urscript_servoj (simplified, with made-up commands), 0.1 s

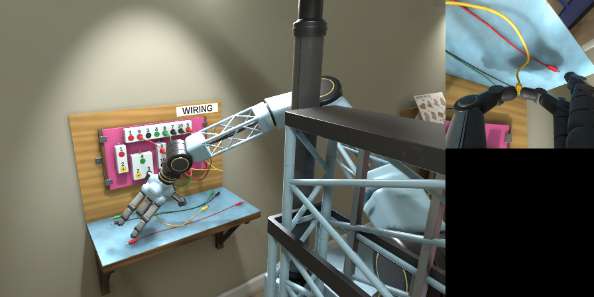R joints -68 60 69 101 -84 37 -52, -301 742 813, -36 41 -84, -74 -67 -1, 4, tips 0 -17 158, 30 96 176, 0 11 161, -30 95 176. Torso joints 335. Base. Camera -457 -247 1342, 41 87 -29, 90 -43 -1
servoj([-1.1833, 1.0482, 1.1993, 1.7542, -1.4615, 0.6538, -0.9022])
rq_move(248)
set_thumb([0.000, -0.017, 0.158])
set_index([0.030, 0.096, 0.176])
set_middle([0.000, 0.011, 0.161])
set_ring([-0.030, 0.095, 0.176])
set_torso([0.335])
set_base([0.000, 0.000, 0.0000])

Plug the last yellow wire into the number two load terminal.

servoj([-1.2197, 0.9305, 1.1739, 1.8128, -1.5283, 0.7631, -0.6937])
rq_move(255)
set_thumb([0.000, -0.004, 0.151])
set_middle([0.000, -0.008, 0.149])
set_base([0.000, 0.000, -0.0001])
